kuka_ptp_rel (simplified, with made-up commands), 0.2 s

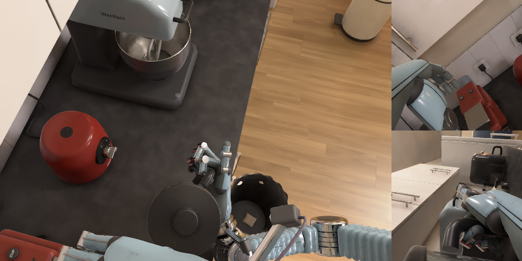R joints 28 17 -16 101 94 73 6, 591 -291 1118, 82 3 58, 0 -100 6, 0, tips 58 137 65, 23 60 61, 5 80 78, -13 76 71, -31 81 81. L joints 128 34 -58 60 70 -98 51, 599 -38 1360, 0 0 -100, -100 0 0, 108, tips 16 -23 126, 25 -155 127, 6 -155 127, -11 -156 122, -28 -156 103. Torso joints 361. Camera 525 -14 1847, 9 -42 -90, -97 -25 2

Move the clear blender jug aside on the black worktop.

R: PTP_REL {A1 0.09, A2 -0.16, A3 0.26, A4 0.09, A5 0.50, A6 -0.05, A7 -0.31}
